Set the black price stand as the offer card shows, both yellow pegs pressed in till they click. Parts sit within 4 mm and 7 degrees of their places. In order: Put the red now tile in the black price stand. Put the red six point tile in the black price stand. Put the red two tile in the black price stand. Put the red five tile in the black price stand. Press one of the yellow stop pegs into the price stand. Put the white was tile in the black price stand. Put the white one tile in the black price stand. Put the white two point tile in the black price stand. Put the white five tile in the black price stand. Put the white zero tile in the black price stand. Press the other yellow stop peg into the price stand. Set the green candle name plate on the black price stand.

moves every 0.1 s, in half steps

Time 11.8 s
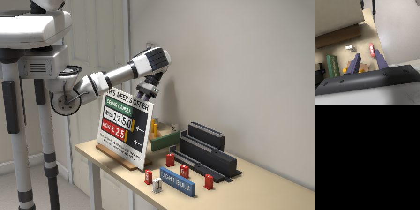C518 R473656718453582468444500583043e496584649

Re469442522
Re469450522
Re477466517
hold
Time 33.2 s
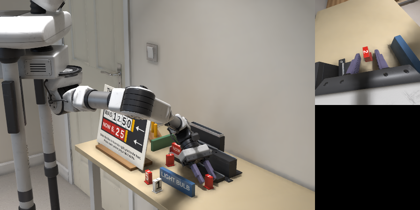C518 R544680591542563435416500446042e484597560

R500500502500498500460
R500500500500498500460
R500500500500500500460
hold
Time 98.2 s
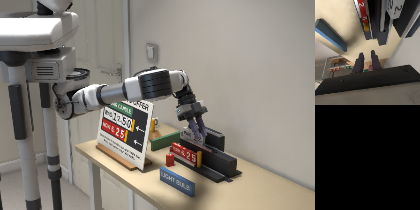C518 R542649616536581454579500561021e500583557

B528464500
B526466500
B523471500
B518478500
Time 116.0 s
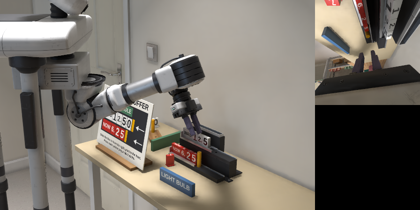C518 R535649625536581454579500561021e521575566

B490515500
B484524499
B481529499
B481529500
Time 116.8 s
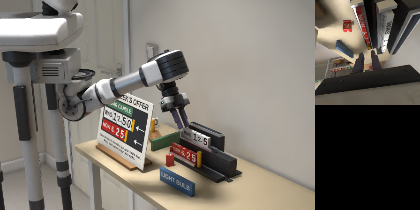C518 R525649642536581454579500561021e511574583

hold
hold
hold
hold
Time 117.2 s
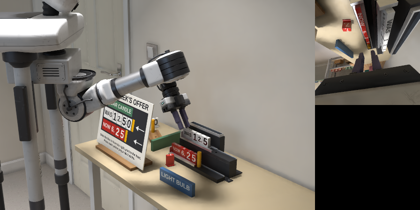C518 R525649642536581454579500561021e511574582

hold
R496484512500498500521
R490468527500496500500
R483468552500488500500
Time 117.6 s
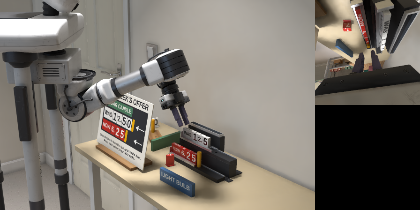C518 R524646644537581454578500562027e511573584

R476478573500478500500
R474490585500470500500
R474498589500466500500
R472504591500464500500
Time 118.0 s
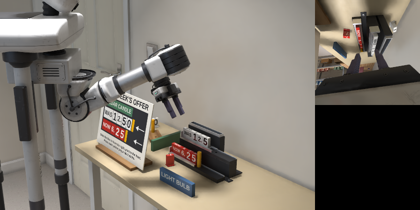C518 R519643662545581463564500577042e512572598

R472508591500462500500
R474510589500462500500
R474514589500462500500
R474516589502462500500
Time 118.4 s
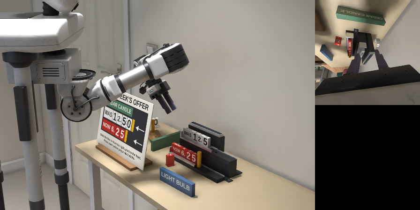C518 R513645682554581476539501592042e512574614

R472516589502462500500
R472518589500462500500
R472522589500462500500
R474524589502462500500
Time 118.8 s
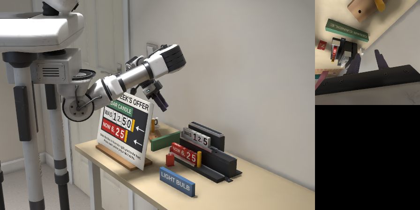C518 R506649702558581493511501599042e510578627

R474526587502462500500
R472528587502462500500
R472530587500460500500
R474532587500460500500
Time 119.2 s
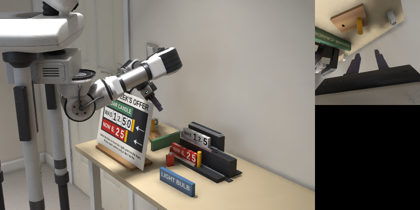C518 R500655721558581510482501598042e508583638

R477534580502464500500
R485522548502478500500
hold
hold
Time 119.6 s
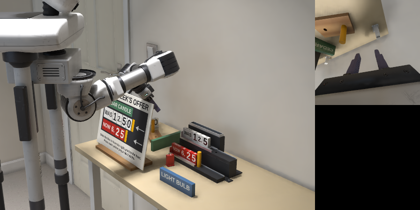C518 R497660732556581520466500594042e506587644

hold
hold
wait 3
R502500500
hold
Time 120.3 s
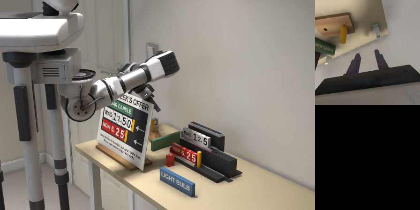C518 R497660732555581520466500594042e506586644

hold
hold
hold
Re487470504
Re475446509
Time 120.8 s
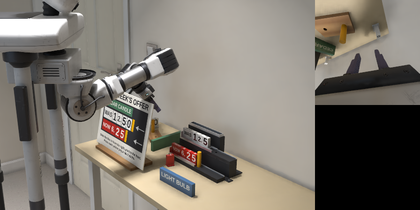C518 R497660732556581520466500594042e505584644

R498498500e471442508
Re471448508
Re479464505
hold
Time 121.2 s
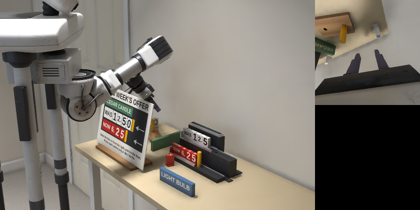C518 R497660732556581520466500594042e499573646

hold
R492522531500490500500e514548514
R486542561500482500500e522592529
R491550555500486500500e512580530
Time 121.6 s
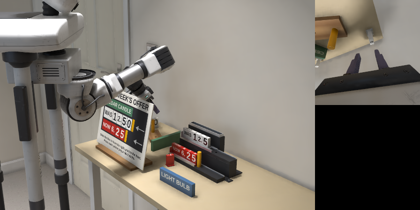C518 R495665740553581524459500591042e501583649

R497544534500492500500
R498524516
R499508504
hold
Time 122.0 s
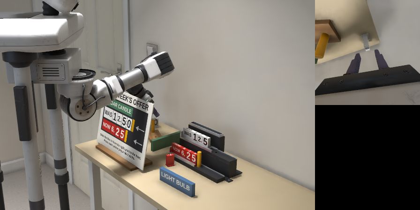C518 R495670743553581525456500590042e501589652

hold
R507520505
R517540510500498500500
R519546511
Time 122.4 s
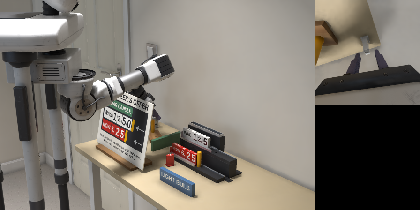C518 R497676744553581526456500590042e501592653

R515540508
R509528505
R504518503
hold
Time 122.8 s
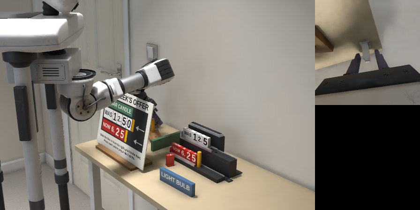C518 R499681745553581526456500590042e501596655

hold
R500500500500500500460
R500500500500500500460
R500500500500500500460
R500500500500500500464
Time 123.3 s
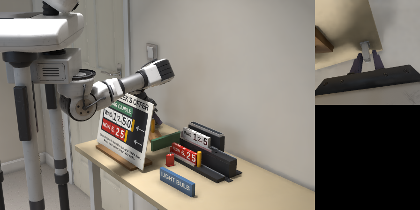C518 R499681745553581526456500590022e501596655

hold
hold
R500496500
R500478498
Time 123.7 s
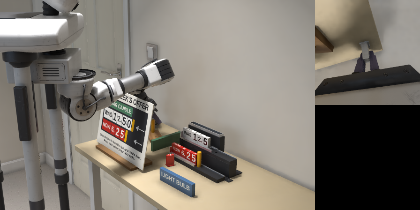C518 R499681745553581526456500590013e501596655

R505456493
R516444472500504500500
R527440449500508500500
R540442429500514500500
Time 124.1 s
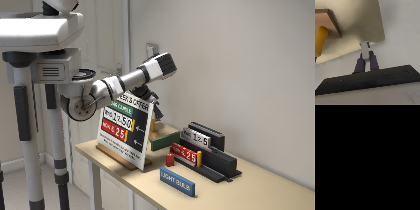C518 R502670739554581525458500591013e504588648

R548448416500520500500
R551452410500526500500e533486424
R551456408500532500500e532500426
R551460404498534502500e533510422
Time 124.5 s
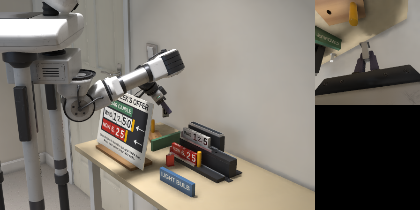C518 R511660723557581517472499596013e511583631

R551462404498532500500e524500425
R552466402500532500500e514486425
R554466402500534500500e514496423
R552468402498534500500e514508425
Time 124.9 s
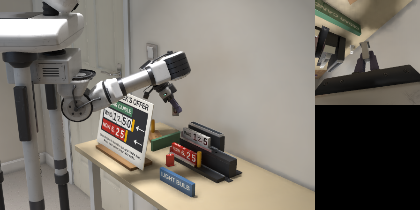C518 R524651699559581501500499600013e515582614

R552470402498532500500e508502424
R552472402498532500500
R552474400500532500500
R552476400500532500500
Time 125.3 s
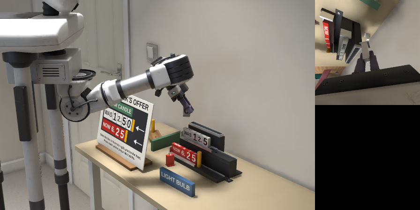C518 R536645677557581486524500597013e515580597

R550480400500532500500
R550482402498532500500
R550484400498532500500
R550488400500532500500e484498437
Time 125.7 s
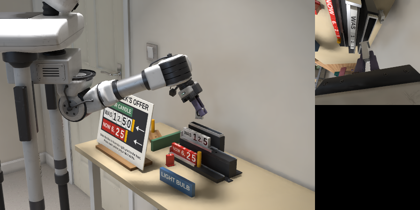C518 R547641655552581473546500589013e512577582

R550494400500532500500e484502439
R548500400500532500500e483502445
R546508399498532500500e485506449
R543524403498530500500
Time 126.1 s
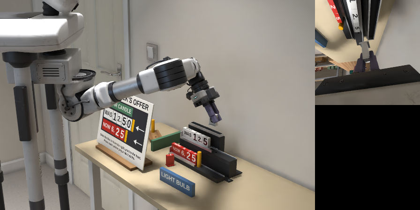C518 R558640633544581461566500575013e509578569

R538542412500528500500
R524562439500522500500
R511574467500514500500
R497570492e511524508
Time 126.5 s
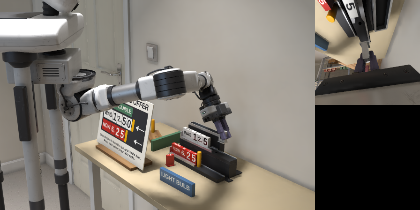C518 R563653619536581454578500562013e509585564

R491554505500502498500e510514513
R493528507
R497508504500500500500
hold
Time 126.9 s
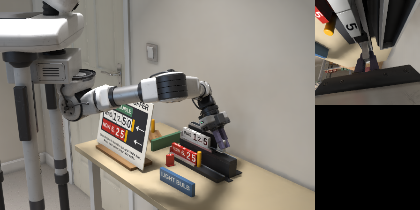C518 R562661619536581454579500562013e510587565

hold
R495510505
R490520513
R488520515
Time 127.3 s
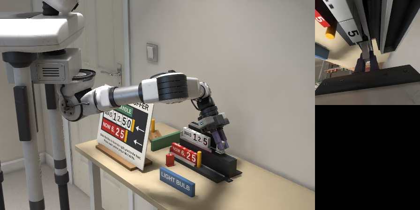C518 R561663621536581454579500562013e511588566

R488514513
R490506513
R488504515
R483504522
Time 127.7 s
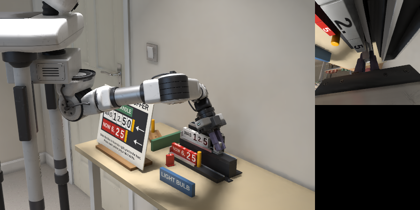C518 R559664624536581454579500562013e512589568

R480504526
R483504524
R485504518
R490502513
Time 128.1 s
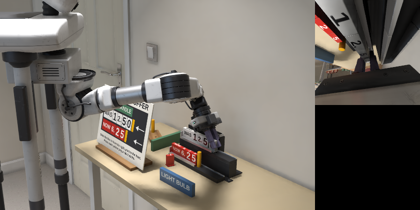C518 R555664628536581454579500562013e513589572

R492504511500498500510
R495504505500498500508
hold
R500500502
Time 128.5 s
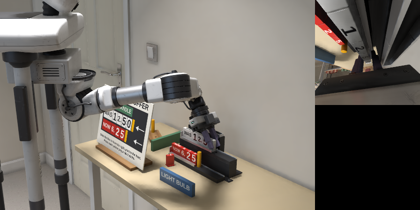C518 R554665630537581454578500562023e514589572

hold
hold
hold
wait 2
R500478498
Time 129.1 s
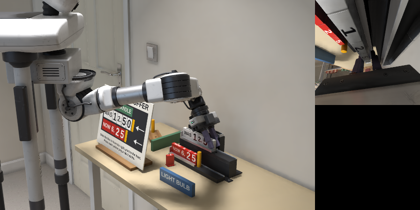C518 R554664630537581454578500562021e514589573

R498456500500500500523
R488438500
R473432504504500503500
R444448513511500510500
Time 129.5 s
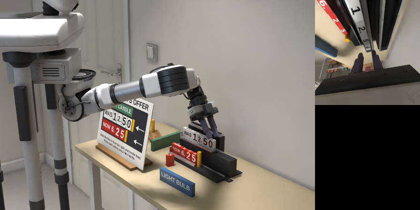C518 R551652630536582455578499562032e511582571

R419468519520498517500e484498466
R412484526525498522500
R417494533527498524500
R424498540529496524500
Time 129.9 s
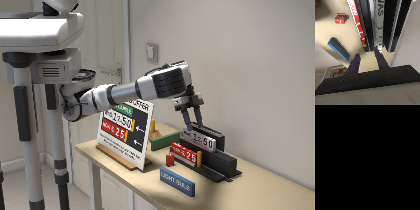C518 R533647636524593471577500564044e508583563

R427502545529496526500
R429504551529498526500
R432504557529498526500
R437504562529496526500
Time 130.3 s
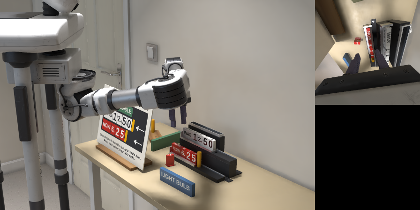C518 R518648647507599492576500566044e509590561

R441506567529496526500
R446508569529496526500
R454510572529496526500
R459510577529498526500
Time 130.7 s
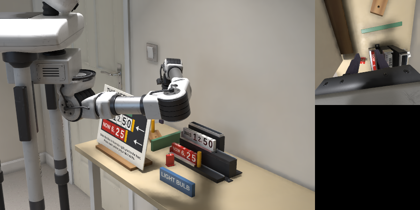C518 R506649662488598513573500568044e512602564

R465510580527498526500
R471510579527496526500
R475510579527496526500
R481512580529498526500
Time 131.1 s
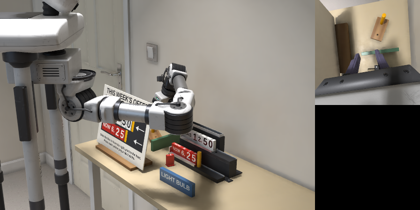C518 R499651679468589532572501570044e516615571

R487512581529498526500
R491514582527496526500
R493516580527496526500
R499520581523498523500
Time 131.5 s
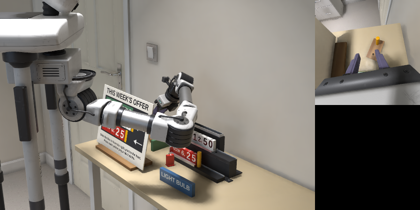C518 R497654697451573547569500572044e516631581

R502524577518498519500
R502530563513500512500
R500530542
R501518520502500500500
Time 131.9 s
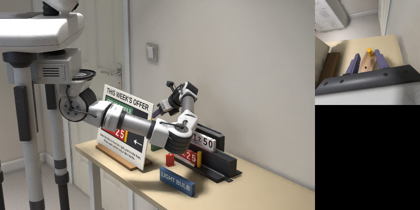C518 R497660710443563553569501573044e516639591

hold
hold
hold
R489518509
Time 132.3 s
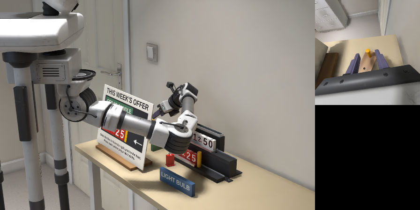C518 R497661712444563553569500573044e516640592

R479536519
R477540521
R481534518
R487526510
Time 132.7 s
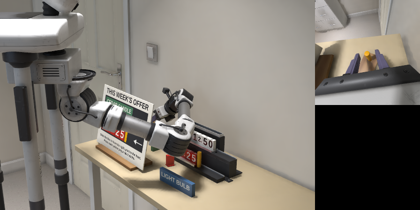C518 R492669716443563553569500573044e514643595

R493516505
hold
R500502500
R502500500500502500460
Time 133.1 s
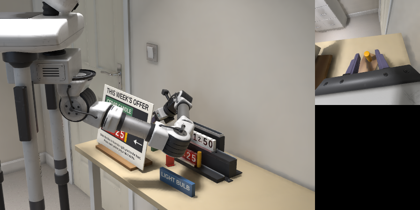C518 R492671716444563553569500573044e514644595

R502500500500502500460
R500500500500500500460
hold
hold
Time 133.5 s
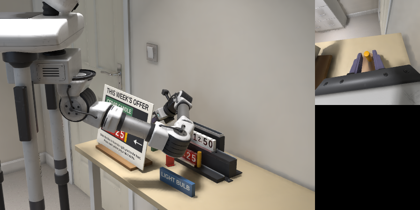C518 R492671716444563553569500572023e514644595

R500500500502500500470
hold
R500500500500500500500
R500496500
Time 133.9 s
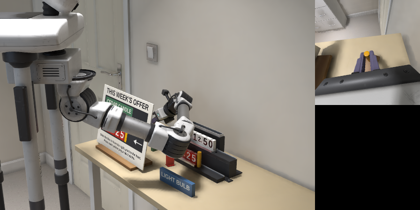C518 R492671716444563554569500572014e514645595

R503480496
R507462491
R520452470
R535450450
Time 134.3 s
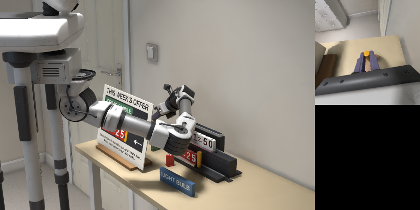C518 R495663712444563554569500572014e515641593

R547452436500502500500
R552452426
R555452423500502500500
R557454423500504500500
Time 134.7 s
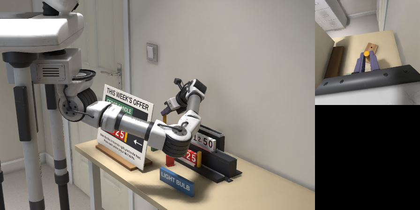C518 R507652696445563555571499571014e514637580

R557458421500504502500
R559460421500504502500
R559460421500504500500
R557462419
